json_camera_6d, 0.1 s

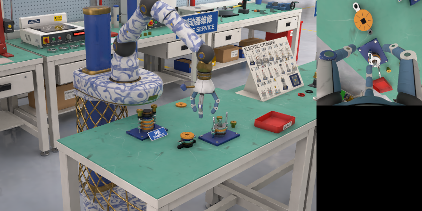R 191 26 1947, 0 94 35, 29 -33 90, 71, tips 0 -43 146, 38 22 147, -38 22 147. Base. Camera 848, 1 -94 -35
{"arm": {"position": [0.191, 0.026, 1.947], "rotation": [-0.957, -0.104, 0.271, 0.290, -0.331, 0.898], "gripper": 0.071, "thumb": [0.000, -0.043, 0.146], "index": [0.038, 0.022, 0.147], "middle": [-0.038, 0.022, 0.147]}, "base": [0.000, 0.000, 0.000]}

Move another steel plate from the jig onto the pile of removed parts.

{"arm": {"position": [0.243, 0.011, 1.970], "rotation": [-0.957, -0.104, 0.270, 0.290, -0.334, 0.897], "gripper": 0.072, "thumb": [0.000, -0.043, 0.146], "index": [0.038, 0.023, 0.147], "middle": [-0.039, 0.023, 0.147]}, "base": [0.000, 0.000, 0.000]}
